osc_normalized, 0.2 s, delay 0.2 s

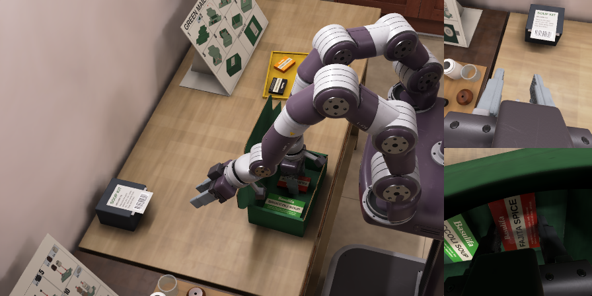R 331 27 20, -11 0 -99, -4 -100 0, 54. L 519 291 221, 73 16 -67, 8 -98 -16, 40. Base. Camera 61 1154 1489, 27 -61 -75, -94 -33 -7

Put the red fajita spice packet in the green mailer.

[0.000, 0.000, 0.000, 0.000, 0.000, 0.000, -0.42, 0.000, 0.000, 0.000, 0.000, 0.000, 0.000, 0.14, 0.000, 0.000, 0.000]
